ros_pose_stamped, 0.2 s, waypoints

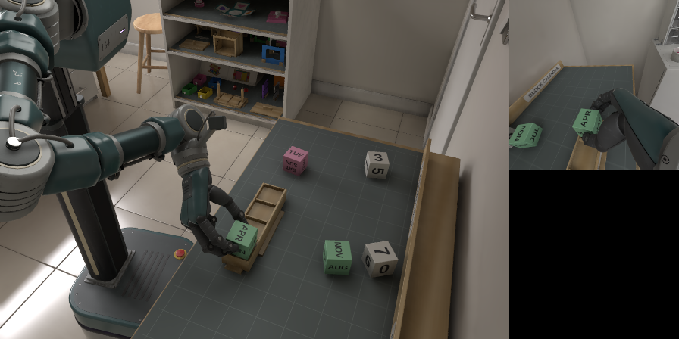R 465 -304 74, 72 -6 -70, -17 -98 -9, 39, tips 15 18 124, 23 72 126, 6 72 125, -10 43 56, -22 42 51. Base. Camera 606 -775 658, -17 74 -66, 97 23 1
pose: {position: {x: 0.4655, y: -0.3039, z: 0.0744}, orientation: {x: -0.916, y: 0.096, z: -0.390, w: 0.006}}
gripper: {position: 0.0387}
thumb: {thumb_x: 0.0151, thumb_y: 0.0179, thumb_z: 0.1243}
index: {index_x: 0.0232, index_y: 0.0716, index_z: 0.1256}
middle: {middle_x: 0.0062, middle_y: 0.0716, middle_z: 0.1250}
ring: {ring_x: -0.0099, ring_y: 0.0428, ring_z: 0.0561}
little: {little_x: -0.0218, little_y: 0.0419, little_z: 0.0507}
base: {forward: 0.0000, left: 0.0000, turn_left: 0.000}

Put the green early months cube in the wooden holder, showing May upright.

pose: {position: {x: 0.4640, y: -0.3029, z: 0.0694}, orientation: {x: -0.908, y: 0.086, z: -0.410, w: -0.017}}
gripper: {position: 0.0240}
thumb: {thumb_x: 0.0162, thumb_y: 0.0380, thumb_z: 0.1204}
index: {index_x: 0.0229, index_y: 0.0605, index_z: 0.1233}
middle: {middle_x: 0.0059, middle_y: 0.0627, middle_z: 0.1221}
ring: {ring_x: -0.0100, ring_y: 0.0430, ring_z: 0.0560}
little: {little_x: -0.0214, little_y: 0.0419, little_z: 0.0506}
base: {forward: 0.0000, left: -0.0001, turn_left: 0.000}
